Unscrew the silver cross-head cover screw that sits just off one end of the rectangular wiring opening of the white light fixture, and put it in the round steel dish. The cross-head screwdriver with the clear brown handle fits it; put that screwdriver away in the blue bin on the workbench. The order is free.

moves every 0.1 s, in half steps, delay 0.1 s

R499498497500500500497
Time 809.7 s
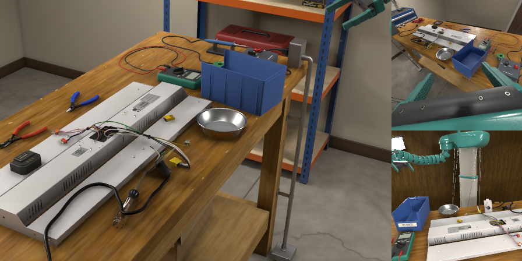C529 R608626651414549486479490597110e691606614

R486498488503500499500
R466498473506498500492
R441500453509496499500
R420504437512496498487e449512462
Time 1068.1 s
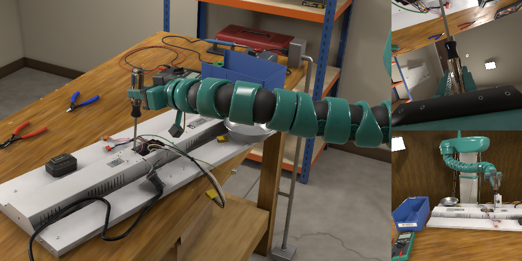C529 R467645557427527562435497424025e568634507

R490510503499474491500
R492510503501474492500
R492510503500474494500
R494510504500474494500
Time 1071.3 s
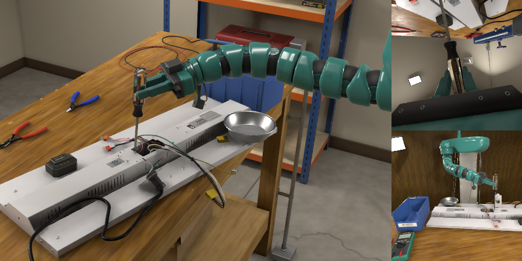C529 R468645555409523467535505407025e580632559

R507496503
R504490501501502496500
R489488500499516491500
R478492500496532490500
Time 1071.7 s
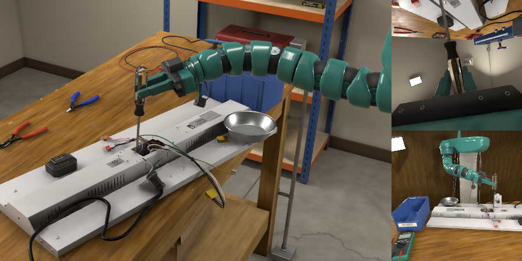C529 R468644556409526468534504406025e580632559

R479494498497542490500
R486498503497546492500
R489496506498548495500
R491498505498550495500
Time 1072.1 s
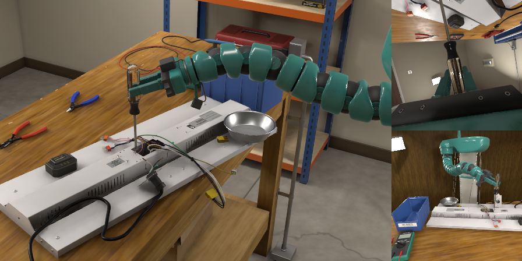C529 R464644556406532495506500400025e578635548

R496498505500556496500
R501498503502560501500e477506396
R508496501502562505500
R517496500501560507500e481492404
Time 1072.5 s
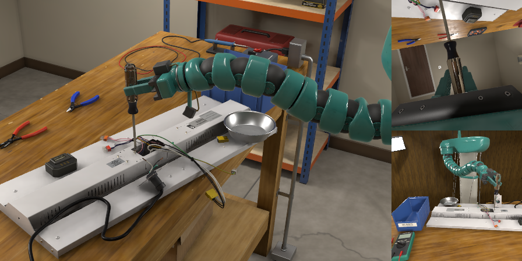C529 R463644558411534531467500406025e573638529

R522494498503558510500e478480405
R524496499502552512500e480466412
R526496495501546513500e479456425
R521498496501530509500e488466456
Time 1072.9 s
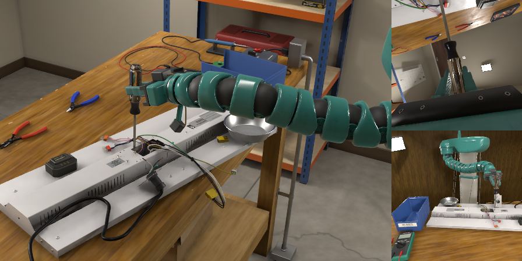C529 R466644558427528563434497425025e568634510

R510496496500514504500e493480486
Re496490500
hold
hold
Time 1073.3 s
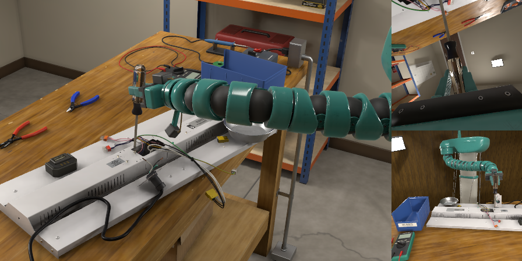C529 R468644557433525570427495432025e566629505

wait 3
R504498501
hold
R504498500
hold
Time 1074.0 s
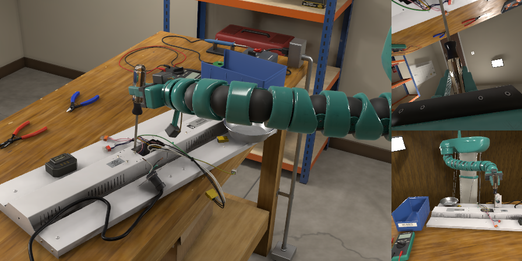C529 R468644558433525570427495432025e567629505

hold
R503502497502500501500
R503504497
R503510499
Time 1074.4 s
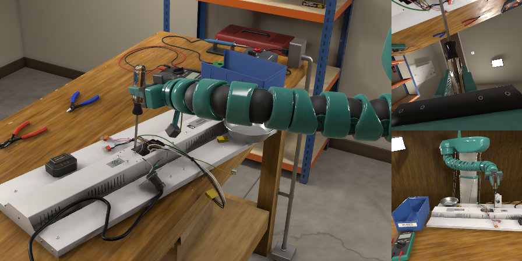C529 R468644558433525570427496432025e567630505

R503512499500498500500
R500510500499494497500
R496510500500488496500
R491510501499480491500e510520519
